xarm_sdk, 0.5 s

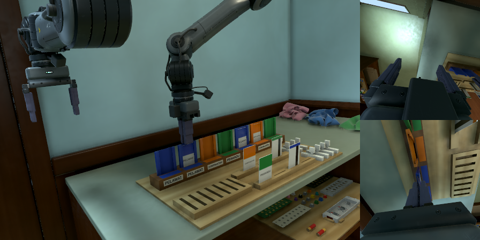R 423 -68 126, 0 0 -100, -100 0 0, 8. L 526 277 259, 0 0 -100, 0 -100 0, 94. Base. Camera -225 380 349, 82 -54 -20, -56 -82 -9
right.set_servo_cartesian([423.1, -67.5, 126.0, 180.0, 0.0, -90.0])
right.set_gripper_position(69)
left.set_servo_cartesian([525.7, 276.5, 259.4, 180.0, 0.0, 0.0])
left.set_gripper_position(850)
base.move(0.0, 0.0, 0.0)

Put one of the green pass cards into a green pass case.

right.set_servo_cartesian([350.7, -101.5, 144.2, 180.0, 0.0, -90.1])
right.set_gripper_position(196)
left.set_servo_cartesian([525.7, 276.6, 259.4, 180.0, 0.0, 0.0])
base.move(0.0, 0.1, 0.0)
